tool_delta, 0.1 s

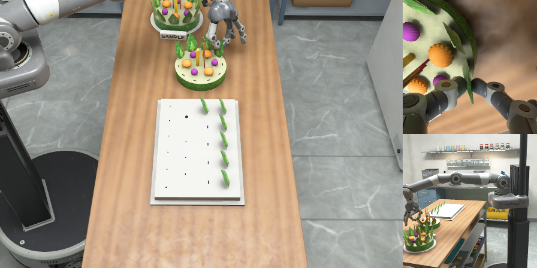R 93 1201 1347, 0 96 -27, 76 17 63, 2, tips 0 -15 175, 30 95 177, 0 10 178, -30 94 176. Base. Camera 1293, 1 80 60, 100 -1 0

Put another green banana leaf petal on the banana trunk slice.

R500500501500500500498t500503499i500500500m500497499
